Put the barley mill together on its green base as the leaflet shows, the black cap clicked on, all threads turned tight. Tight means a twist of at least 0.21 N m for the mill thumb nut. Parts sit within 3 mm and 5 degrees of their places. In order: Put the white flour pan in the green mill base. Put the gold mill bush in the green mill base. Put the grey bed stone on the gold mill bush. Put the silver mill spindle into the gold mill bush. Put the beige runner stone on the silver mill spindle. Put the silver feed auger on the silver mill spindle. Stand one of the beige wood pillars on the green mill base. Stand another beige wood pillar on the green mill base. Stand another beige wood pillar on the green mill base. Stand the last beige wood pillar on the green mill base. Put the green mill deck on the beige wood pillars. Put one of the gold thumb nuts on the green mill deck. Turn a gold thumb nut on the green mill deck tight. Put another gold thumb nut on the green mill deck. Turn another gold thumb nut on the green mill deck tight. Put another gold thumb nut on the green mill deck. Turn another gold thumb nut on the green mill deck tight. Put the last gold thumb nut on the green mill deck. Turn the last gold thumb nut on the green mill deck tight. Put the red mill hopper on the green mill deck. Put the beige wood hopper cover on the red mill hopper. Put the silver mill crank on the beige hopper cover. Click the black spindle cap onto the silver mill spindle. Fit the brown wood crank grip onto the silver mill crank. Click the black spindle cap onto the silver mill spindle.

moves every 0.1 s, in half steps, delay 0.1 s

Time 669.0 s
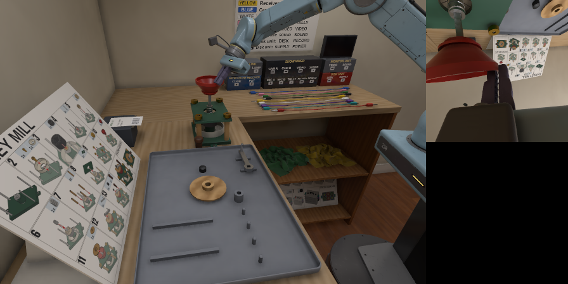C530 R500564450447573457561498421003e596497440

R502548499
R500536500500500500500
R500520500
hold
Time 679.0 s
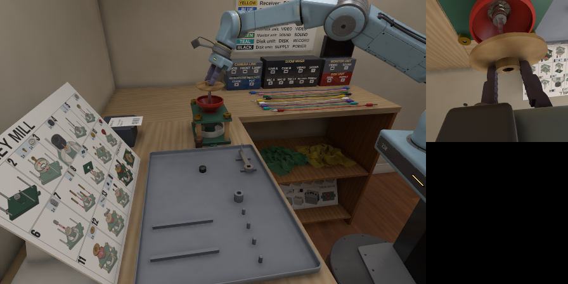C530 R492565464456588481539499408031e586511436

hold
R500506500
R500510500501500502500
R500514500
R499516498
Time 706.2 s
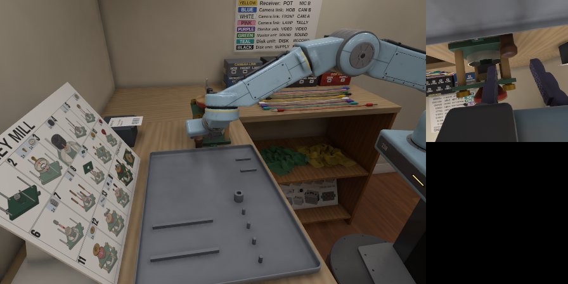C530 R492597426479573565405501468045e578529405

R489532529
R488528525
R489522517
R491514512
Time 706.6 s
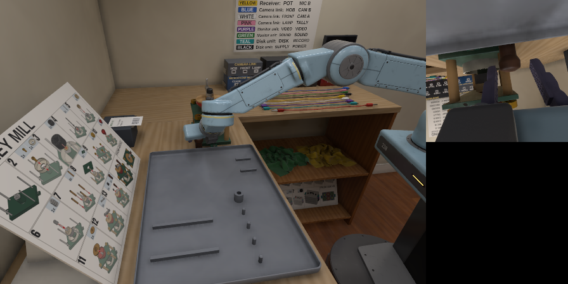C530 R490604432479573565405501468045e576536408

R497508506
hold
R500500500
R499500498500500500484
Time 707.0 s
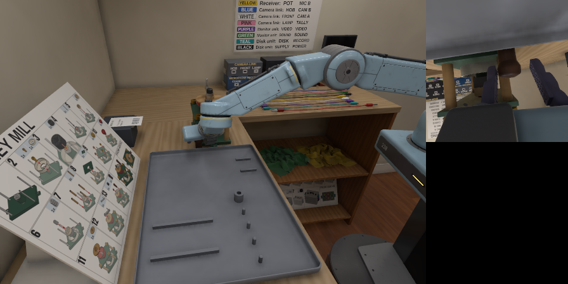C530 R489605433479573565405500468045e575539409

R500500500
R500500500
hold
R500500500500500500497
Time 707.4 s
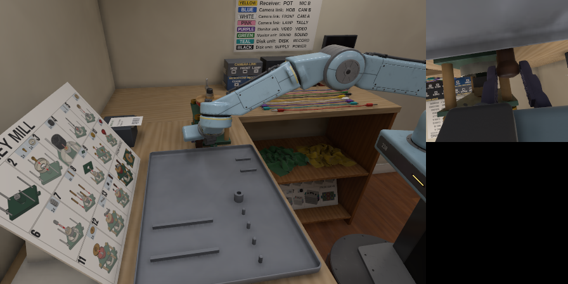C530 R489605433479573565405500468031e575539409

hold
hold
hold
R500486500
R500470500
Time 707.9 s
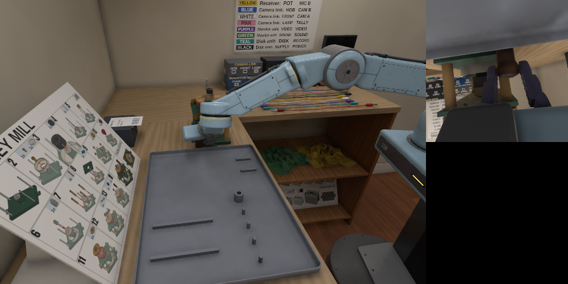C530 R489605433479573565405500468030e575539409

R500448500
R500432500
R498420501
R500420500
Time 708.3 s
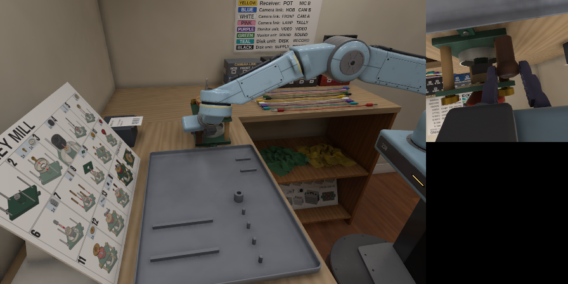C530 R489595433479573564405500468030e577532409

R499420503
R501420506e510466510
R502424520
R502426533
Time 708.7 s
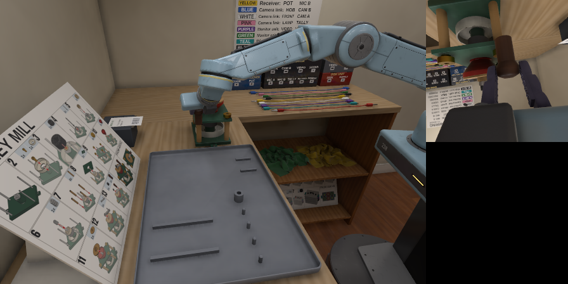C530 R489578433479573564405500468030e579524410

R506430552500496500500
R507436571498492501500
R507442592497490499500
R509452603497488499500
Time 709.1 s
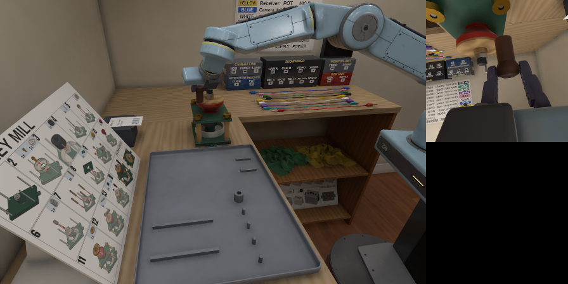C530 R490562445477574563406500465030e583515417

R510456609497488499500
R511456611498490501500
R509460603498490501500
R508466596498490501500
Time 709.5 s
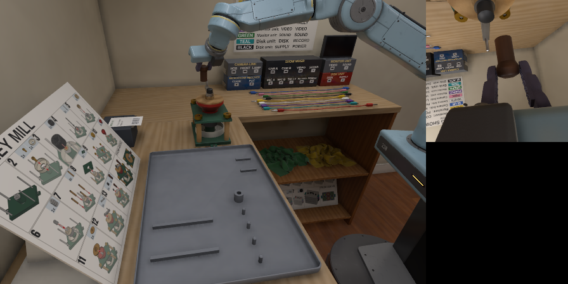C530 R492552467472575560409500458030e587507431

R508492576497492499500
R506520552
R501532527
R499530507
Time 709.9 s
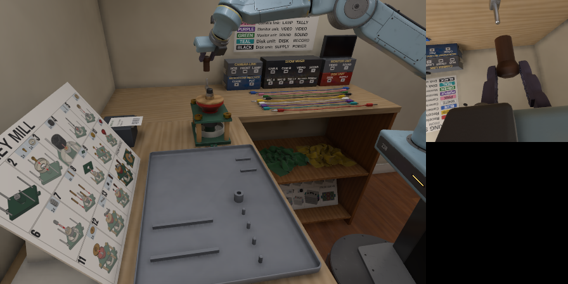C530 R494550484469576557412499453030e590507441

R500518500
hold
hold
hold
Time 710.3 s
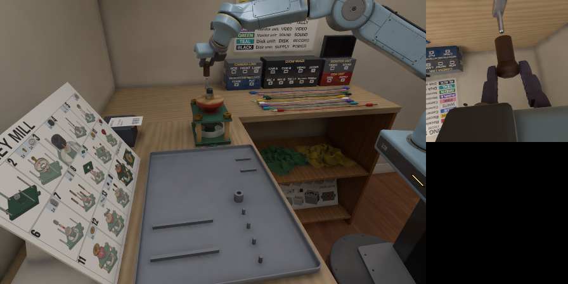C530 R493554485469576557412499453030e589508442

R501506497493500495500
R501512497484498491500
R500512500
R500510500496500497500
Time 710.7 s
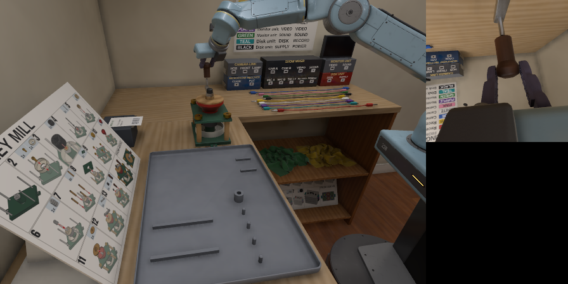C530 R493555485471580553412500452030e588511443

R501508497
R500510500
R500506500
hold
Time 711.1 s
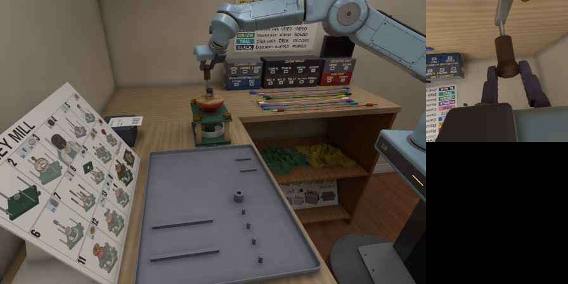C530 R494558485472581551412500452030e588512444

hold
hold
R500510500
R499520498
R499526498497500499500
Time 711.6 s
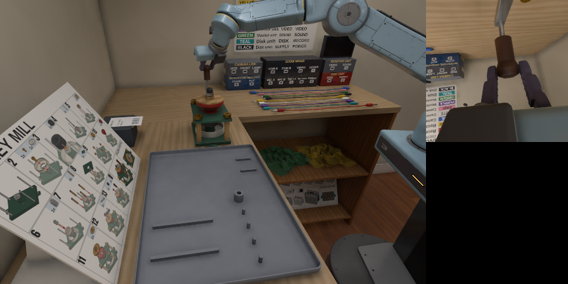C530 R494558485472581551412500452031e588512443

R499528498
R500528500
R499522503
R499516503
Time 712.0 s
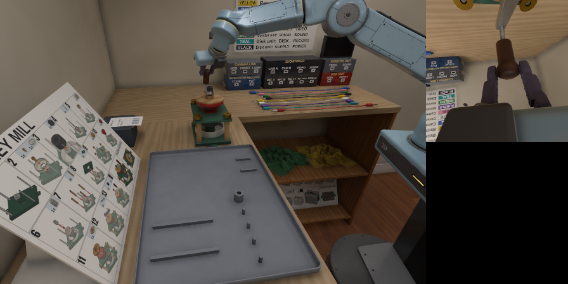C530 R493562484472581551412499452031e588512444

hold
R500506500
hold
hold
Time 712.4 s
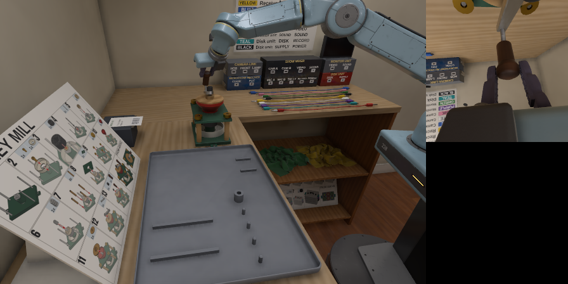C530 R493564484472582551412499452030e587513444

R500502500
R500498500
R500494500
R499498503503500501500
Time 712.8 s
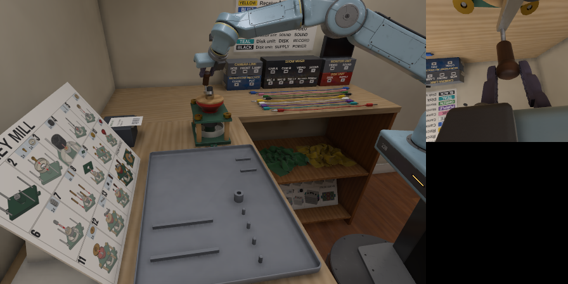C530 R493564484472582550412499452030e587513444

R499504503507500501500
R499508503508500502500
R498508501508500502500
hold
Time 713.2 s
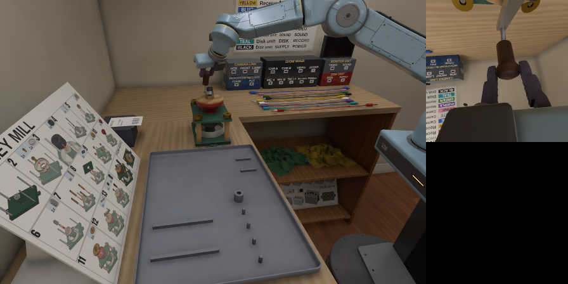C530 R493564484471579554412500452031e587512443

hold
hold
hold
hold
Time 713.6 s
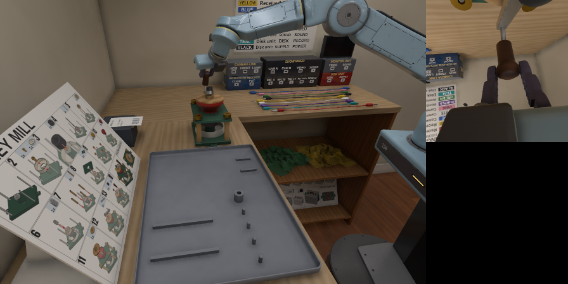C530 R493564484470578555412501452030e587512442

R501500502
R501496502
R501500502
R500506500
